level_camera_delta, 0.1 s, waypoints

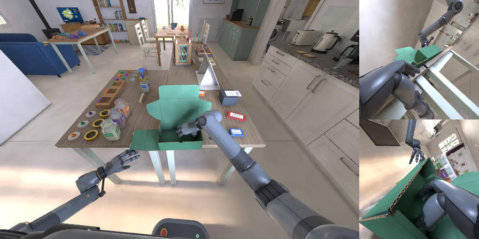R 40 580 437, -6 96 28, -100 -5 -7, 56, tips 17 10 123, 27 84 125, 6 81 124, -16 81 121. L -277 667 320, 57 59 57, -56 79 -26, 96, tips 17 12 122, 29 -104 124, 6 -107 125, -18 -106 121. Base. Head 4 45. Camera 1421, 0 71 70, 100 0 0

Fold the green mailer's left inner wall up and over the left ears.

R501515500498501500483t505514500i499494500m500500500r500500500 L500450520495498506500t500500500i500498500m500500500r500500500 B500500501 E496504
